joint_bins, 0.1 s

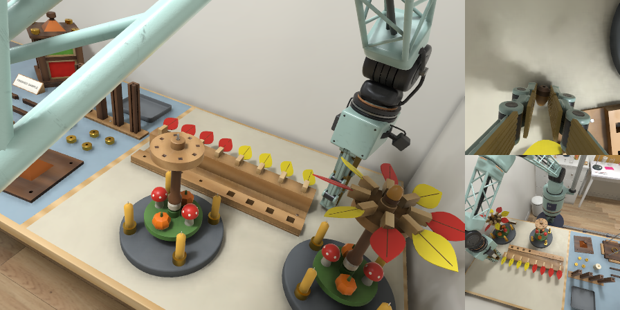R joints 18 52 74 0 54 90, 927 -293 36, 0 0 -100, -95 31 0, 19. Torso joints 18. Camera 303 -232 512, 77 26 -58, 42 -90 15

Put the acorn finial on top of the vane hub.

129 129 127 128 129 127 13 128
